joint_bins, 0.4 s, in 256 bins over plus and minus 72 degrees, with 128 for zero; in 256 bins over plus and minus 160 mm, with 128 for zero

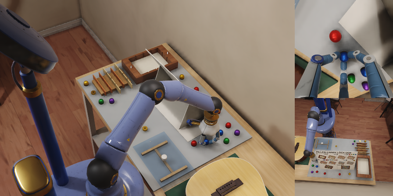R joints -25 56 -32 82 34 52 -33, 605 47 31, 1 0 -100, 96 27 1, 21, tips 0 -18 146, 17 9 146, -16 8 146. Torso joints 533. Base. Camera -175 -678 1441, 36 58 -73, 85 -53 0

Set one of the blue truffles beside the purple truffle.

127 121 126 133 125 130 127 11 128 128 128 128 128 128 128 128 128 128 128 128 128
